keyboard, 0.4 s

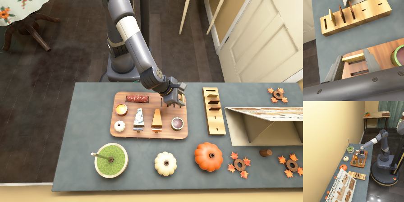R 159 650 308, 66 75 -2, -3 0 -100, 46. Base. Camera 734, 2 91 41, 100 -2 0

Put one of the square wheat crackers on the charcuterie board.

> a1 f10 w1 q1 x1
